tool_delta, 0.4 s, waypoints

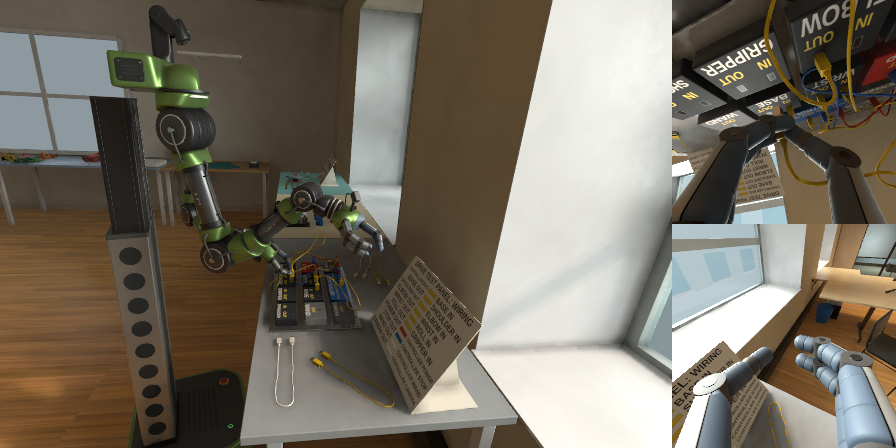R 103 312 760, 50 35 -79, -82 -9 -56, 24, tips 0 -21 145, 12 20 146, -12 20 147. L -156 617 1220, 68 73 4, 23 -27 93, 0, tips 0 8 143, 12 2 142, -12 -13 146. Base. Camera 738, 2 32 95, 100 -5 0

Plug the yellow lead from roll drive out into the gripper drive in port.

R500500499 L523488527500499500500t500480489i500510495m500528484 B500500500
